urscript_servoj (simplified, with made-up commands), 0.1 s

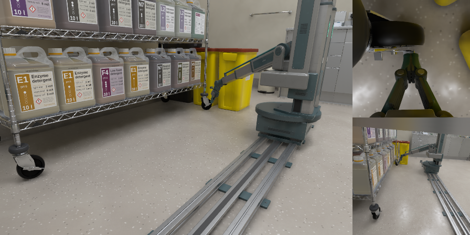R joints 28 67 196 191 1 -41 -3, 831 -405 101, 40 -19 -90, -43 -90 0, 0. Torso joints 147. Base. Camera -348 1817 655, 57 -77 -28, -80 -60 1
servoj([0.4819, 1.1680, 0.196, 0.191, 0.0220, -0.7138, -0.0485])
rq_move(255)
set_torso([0.147])
set_base([0.000, 0.000, 0.0000])

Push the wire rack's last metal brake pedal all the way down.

servoj([0.4878, 1.1415, 0.202, 0.197, 0.0256, -0.6919, -0.0573])
rq_move(252)
set_base([0.000, 0.000, -0.0002])
